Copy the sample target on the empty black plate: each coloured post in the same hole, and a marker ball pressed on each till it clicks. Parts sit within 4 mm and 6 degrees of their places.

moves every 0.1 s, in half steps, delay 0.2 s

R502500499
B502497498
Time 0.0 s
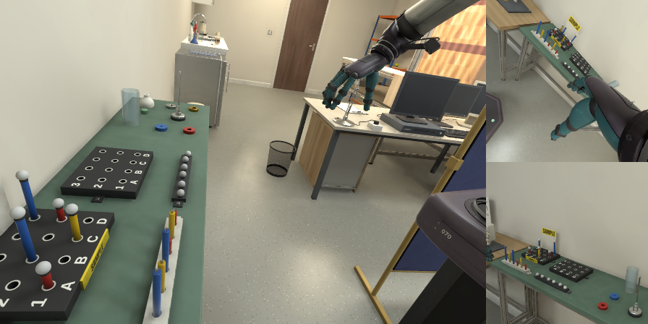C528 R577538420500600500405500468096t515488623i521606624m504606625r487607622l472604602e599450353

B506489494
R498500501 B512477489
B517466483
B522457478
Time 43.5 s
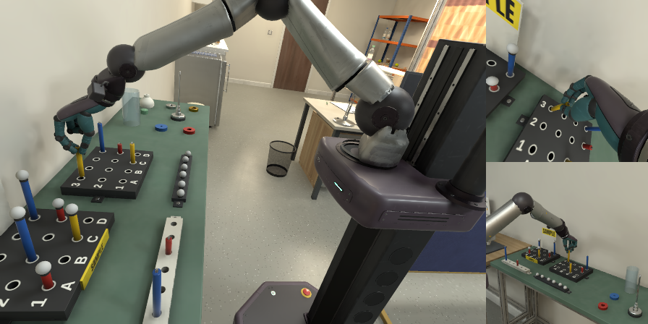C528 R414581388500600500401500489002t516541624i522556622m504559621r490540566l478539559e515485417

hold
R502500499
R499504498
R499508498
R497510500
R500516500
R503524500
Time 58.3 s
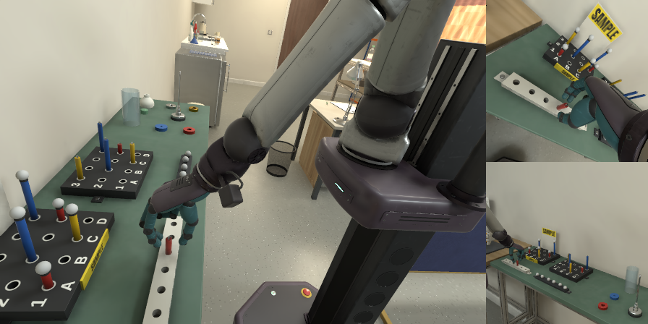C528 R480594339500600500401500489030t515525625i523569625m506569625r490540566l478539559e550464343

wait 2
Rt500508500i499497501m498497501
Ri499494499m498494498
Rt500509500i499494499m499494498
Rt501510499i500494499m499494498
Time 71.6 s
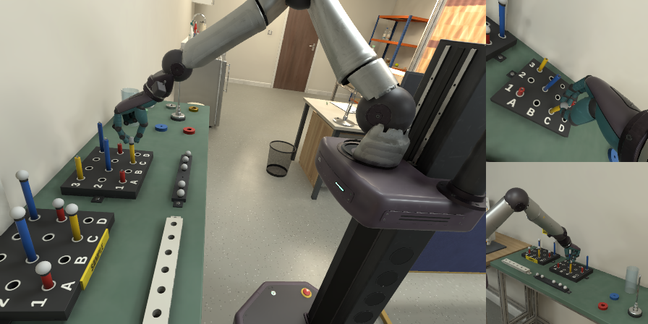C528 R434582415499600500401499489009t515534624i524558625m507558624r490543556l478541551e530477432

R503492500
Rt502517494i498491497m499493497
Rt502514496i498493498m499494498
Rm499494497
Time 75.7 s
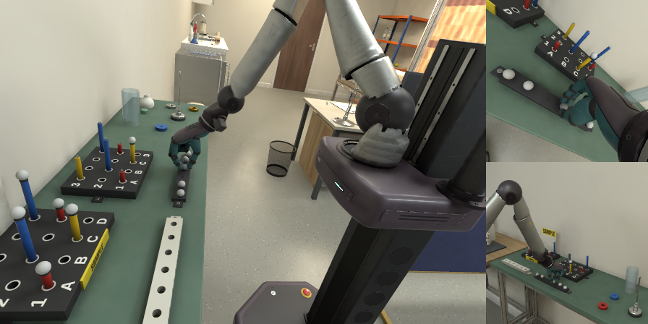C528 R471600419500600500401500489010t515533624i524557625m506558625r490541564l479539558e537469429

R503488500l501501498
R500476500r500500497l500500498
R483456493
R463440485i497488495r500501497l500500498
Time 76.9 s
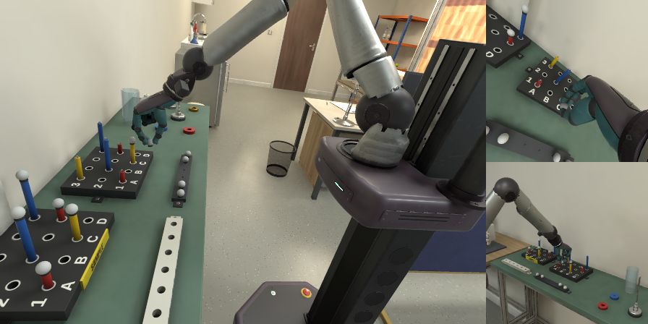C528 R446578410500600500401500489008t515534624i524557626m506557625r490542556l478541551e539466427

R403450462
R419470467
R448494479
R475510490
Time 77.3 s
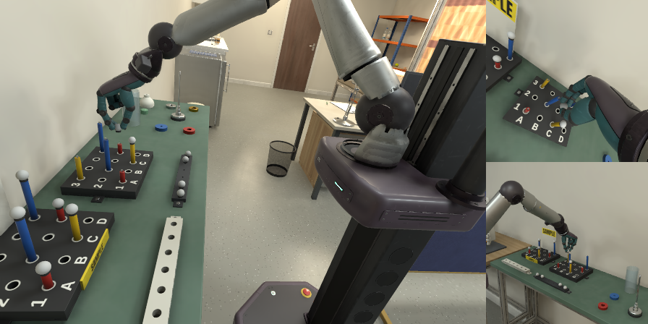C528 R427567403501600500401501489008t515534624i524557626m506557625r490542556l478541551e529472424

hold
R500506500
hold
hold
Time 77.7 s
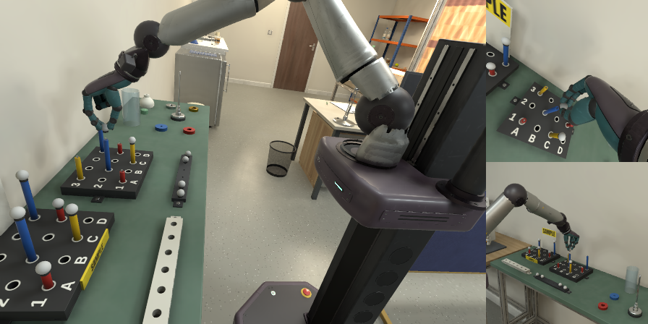C528 R423569402500600500401500489008t515534624i524557626m506557625r490542556l478541551e527474423

hold
R502508499
R499518498
R499522498
R500520500
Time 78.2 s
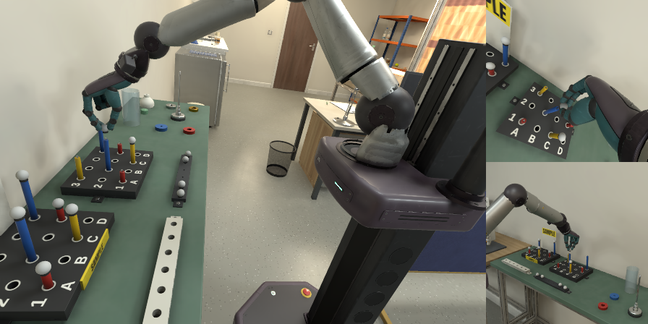C528 R423569402500600500401500489008t515534624i524557626m506557625r490542556l478541551e526474422

R503516500
R503516500
R503518500e494512505
R504520499
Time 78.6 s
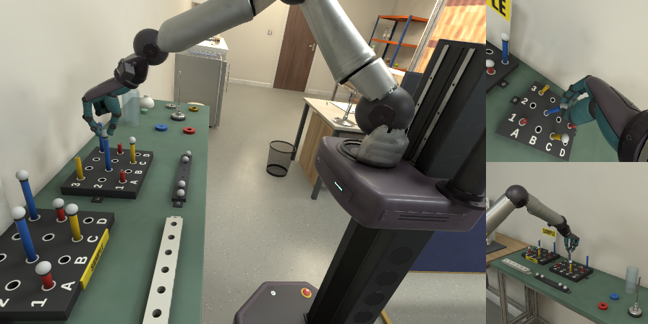C528 R423573402500600500401500489008t515534624i524557626m506557625r490542556l478541551e525475422

R507524499
R508528501
hold
hold
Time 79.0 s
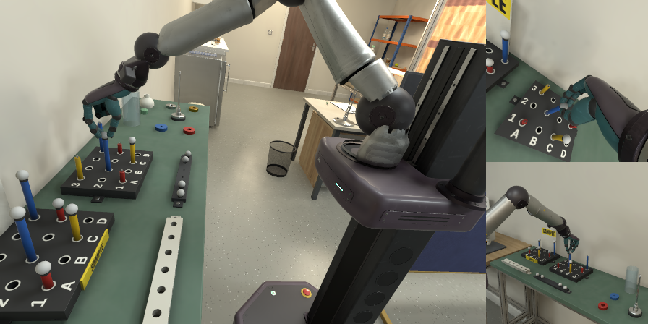C528 R423574401499600500401499489008t515534624i524557625m505557625r490542556l478541551e524476423

hold
R504512502
R501502502
R501496502
R501492502
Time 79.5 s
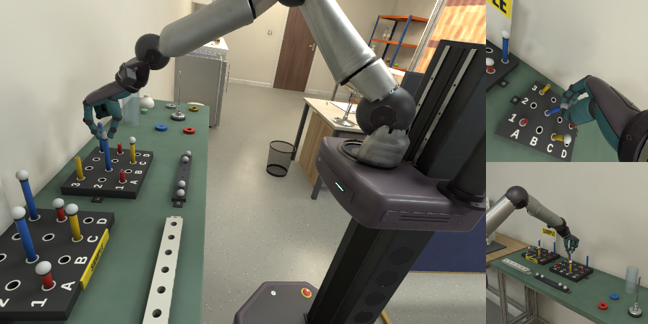C528 R423575401499600500401499489009t515534624i524557625m505557625r490542556l478541551e524476423

R503492500
hold
hold
hold
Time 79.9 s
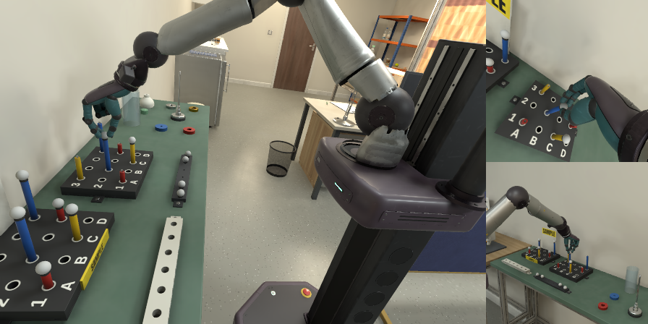C528 R423574402500600500401500489009t515534624i524557625m505557625r490542556l478541551e524476423

R503496500
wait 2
R503502500t502516495i498491497m500492497r500501500
R503506500t501506498i499497499m500497499
Rt500499500i500501500m500501500r500499500
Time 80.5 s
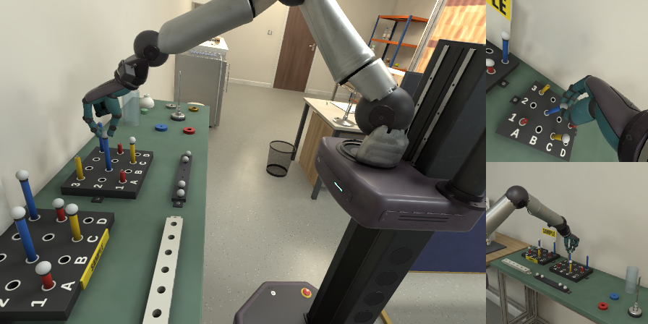C528 R423573402500600500401500489009t515534624i524557625m505557625r490542556l478541551e525476423

R503500500t500497500i500503500m500503500r500499500
R503482500t500496500i500505500m500505500
R506464500t500491500i500511500m500511500r500499502l501498502
R521452497t500493500i500509500r500499506l500498505
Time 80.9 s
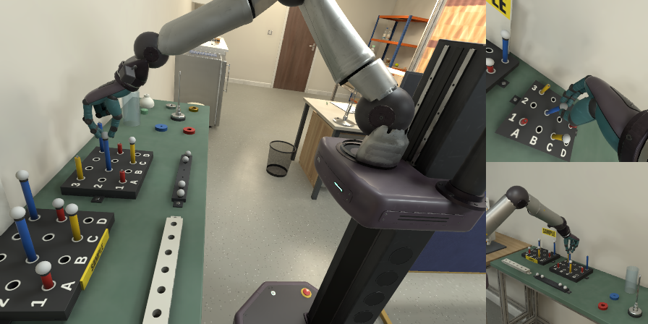C528 R423574402500600500401500489013t515532624i524559626m505559625r490542556l478541551e524476423

R544454496t500496500i500505500m501506500l500500504
R577478494m501501500l500500503
R601504491r500500502
R616528490r500500502l500500502
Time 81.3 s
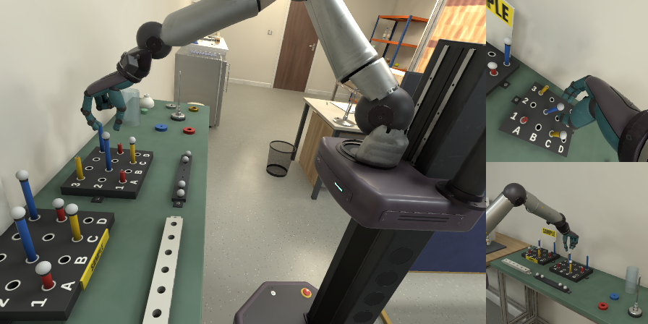C528 R426568401500600500401500489030t515524624i524569626m506569625r490540561l478539555e529472423

R620540489r500500502
R620546489r500500502l500500502
R620550489r500500502
R617556488l501500501
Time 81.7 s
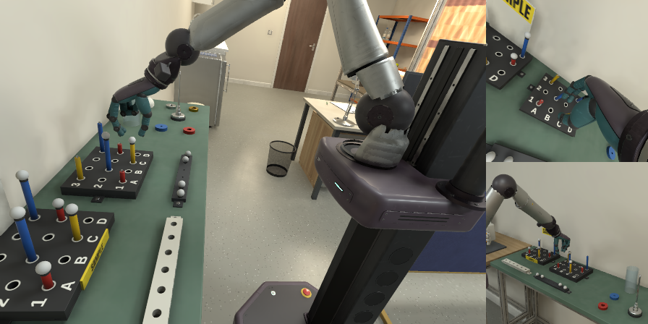C528 R443570400500600500401500489030t515524624i524569626m506569625r490540564l478540557e538463419

R613562489r500500501l501500501
R600576490
R584586493
R558582497
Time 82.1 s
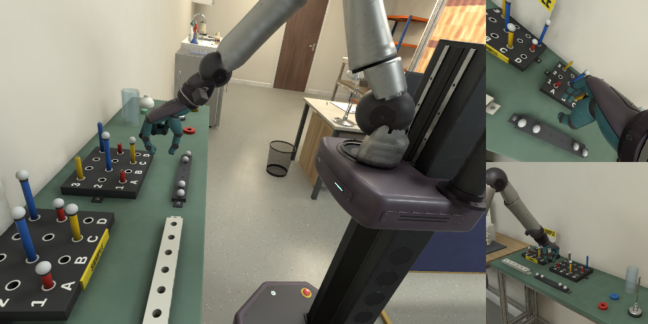C528 R462580398500600500401500489030t515524624i524569626m506569625r490540566l479540559e542457410

R534568500
R517542501
hold
hold
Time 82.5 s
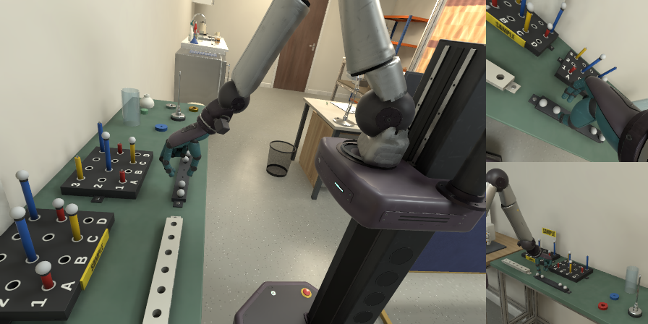C528 R473594397500600500401500489030t515524624i524569626m506569625r490540566l479539559e533461401

hold
hold
R500512500t500505500i500494500m500495500
R500522500
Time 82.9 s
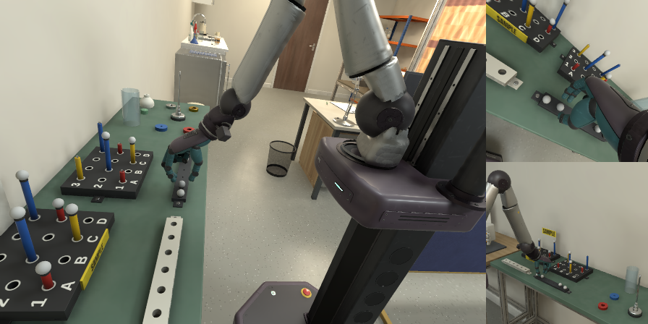C528 R474596397500600500401500489030t515524624i524569626m506569625r490540566l479539559e532462401

R500524500t500505500i500493500m500495500
R500518500t500504500i500494499m500495500
R501510502t500504500i500494499m500495500
Rt500504500i500494500m500495500
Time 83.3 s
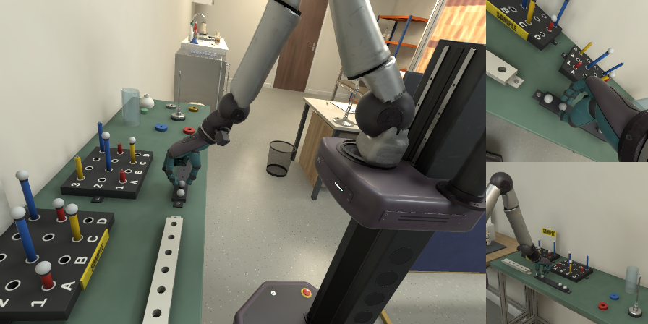C528 R474599397500600500401500489017t515530624i524561626m506563625r490540566l479539559e529464400

Rt500502500i500498500m500495500
Rt500499500i500501500m500497500
Rt501509497i499496498m500497498r500500499
Rt502517495i498493498m499495497r500500497l500500497
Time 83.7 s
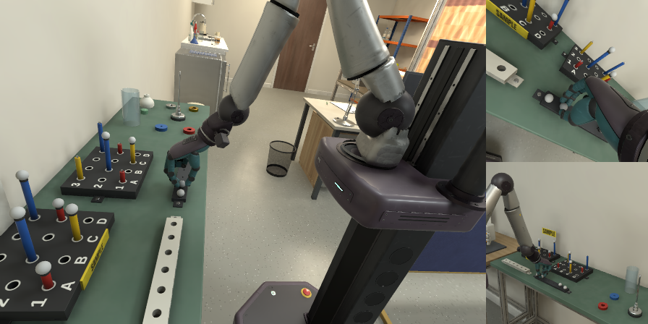C528 R474600397500600500401500489013t515531625i524558626m507558626r490540566l479539559e528464400

R503500500i498492498
R503498500m499494497r500500497l501500497
R503488500t501515495i499491497m500493497r500500497l501501498
R500476500l501501498
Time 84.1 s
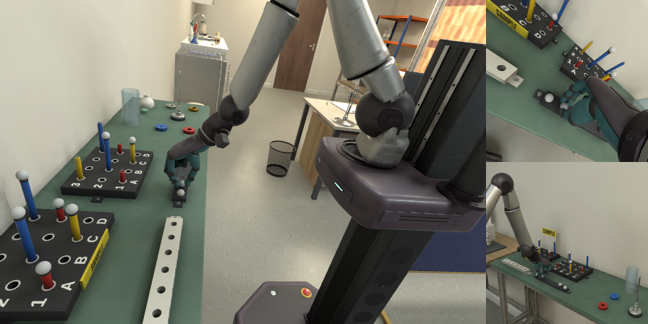C528 R474600397500600500401500489010t515533624i523558626m506558625r490540563l479539556e528464400

R487454498r500500497l500500498
R469438495l500500498
R440432492t501513496i498492497r500501497l500500498
R413434488
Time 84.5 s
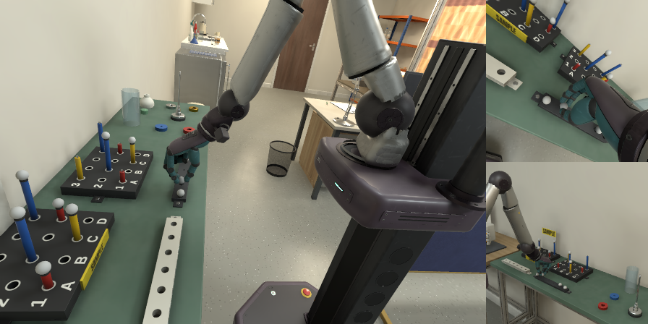C528 R473595396500600500401500489009t515534624i524558626m506558625r490540560l479540554e531462401

R392442485r500501498l500501498
R382450483
R379456483
R379458483m500494497r499501499l500501499
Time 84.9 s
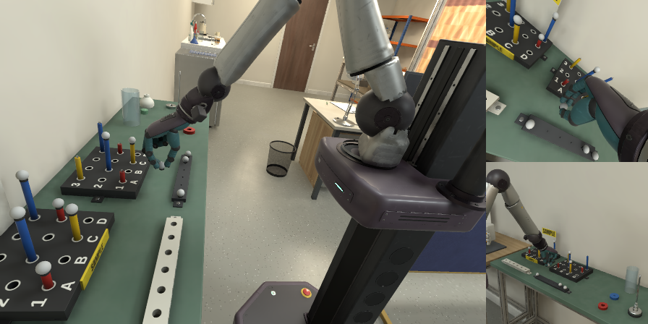C528 R458585394500600500401500489009t515533624i524557626m506558625r490541557l478541552e535460405

R379458483
R376460483e450550525
R376462483
R379466483
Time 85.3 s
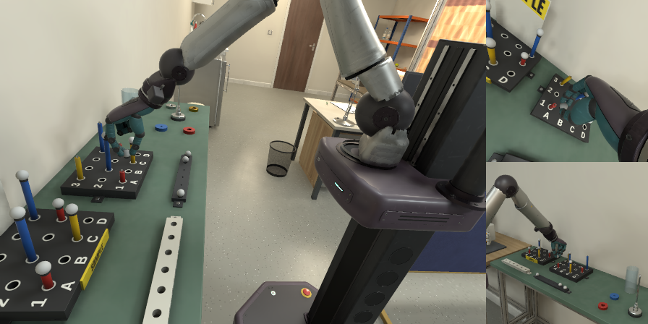C528 R437578392501600500401501489009t515533624i524557626m507558625r490542556l478542551e529466410

R393480484t502515495i498491496m499493497r500501499
R412496487t502514496i498492497m499494497
R445510492
R473518497
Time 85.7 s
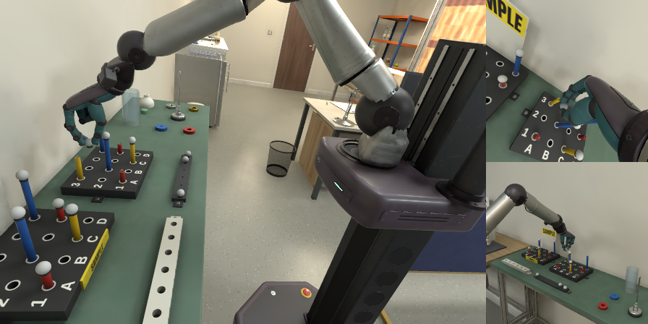C528 R416574389501600500401501489009t515534624i524557625m506558625r490543556l478542551e518478412

hold
hold
hold
hold
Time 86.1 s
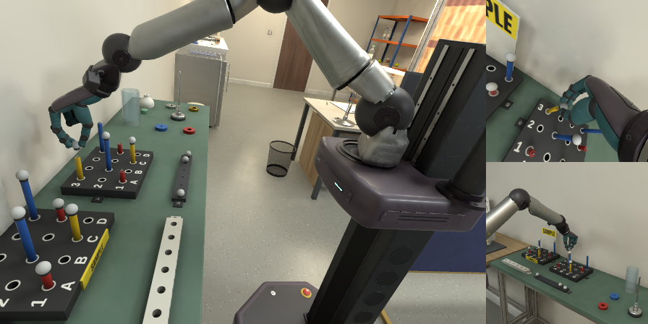C528 R412576388500600500401500489009t515534624i524558626m506558625r490543556l478542550e515481412

hold
R502510499
R499520498
R499524498
R500520500
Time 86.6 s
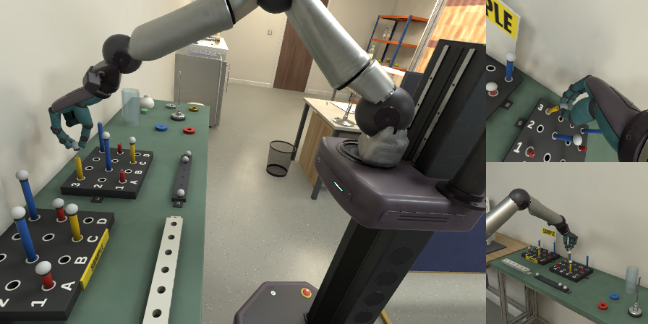C528 R412577388500600500401500489009t515534624i524558626m506558625r490543556l478542550e515481411

R503516500
R503516500
R503518500
R504520502
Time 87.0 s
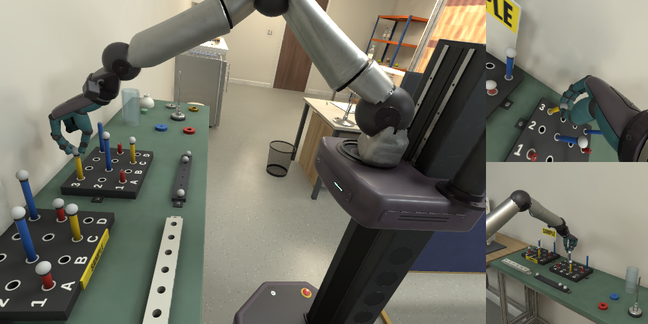C528 R412581388500600500401500489009t515534624i524558626m506558625r490543556l478542550e513483411

R507524502t501516494i498490496
R507528502t502518494i498489496m500493497
Rt502520493i498488496m500492497
Ri498490497m500491497
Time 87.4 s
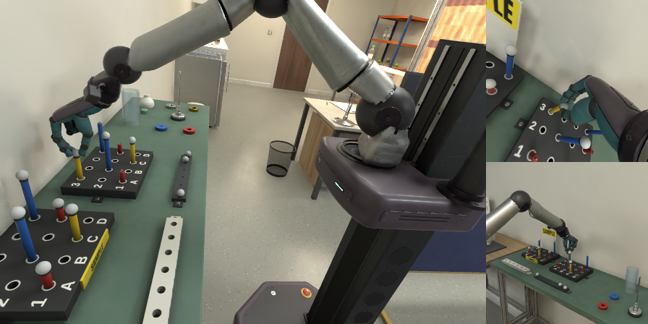C528 R412582388499600500401499489009t515533624i524557625m506558624r490543556l478542550e513484410

Ri498490496
R507524499t503520493
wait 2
R504512499
R503502500
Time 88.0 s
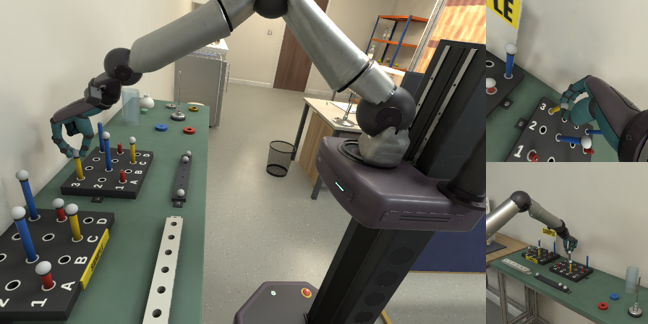C528 R412583388499600500401499489009t515534624i525557625m507558624r490543556l478542550e513484410

R503496500
R503492500
R503492500
hold
